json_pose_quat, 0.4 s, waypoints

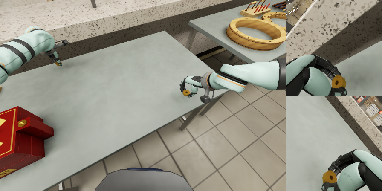R 507 -174 54, 0 -1 -100, 84 55 0, 23, tips 13 21 104, 20 56 105, 5 56 105. L 695 505 46, 0 0 -100, -59 -81 0, 22, tips 13 -20 104, 21 -55 105, 6 -56 106. Base. Camera 203 4 473, 56 3 -83, 4 -100 -1
{"right": {"position": [0.507, -0.174, 0.054], "rotation": [0.001, 0.475, 0.880, -0.003], "gripper": 0.023, "thumb": [0.013, 0.021, 0.104], "index": [0.020, 0.056, 0.105], "middle": [0.005, 0.056, 0.105]}, "left": {"position": [0.695, 0.505, 0.046], "rotation": [0.002, -0.951, 0.310, 0.000], "gripper": 0.022, "thumb": [0.013, -0.020, 0.104], "index": [0.021, -0.055, 0.105], "middle": [0.006, -0.056, 0.106]}, "base": [0.000, 0.000, 0.000]}

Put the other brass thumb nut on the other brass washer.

{"right": {"position": [0.506, -0.139, 0.141], "rotation": [0.002, 0.443, 0.897, -0.003], "gripper": 0.009, "thumb": [0.013, 0.029, 0.103], "index": [0.020, 0.054, 0.104], "middle": [0.005, 0.051, 0.104]}, "left": {"position": [0.681, 0.414, 0.103], "rotation": [0.003, -0.965, 0.261, 0.000], "gripper": 0.008, "thumb": [0.015, -0.029, 0.103], "index": [0.019, -0.051, 0.104], "middle": [0.005, -0.051, 0.104]}, "base": [0.000, 0.000, -0.001]}
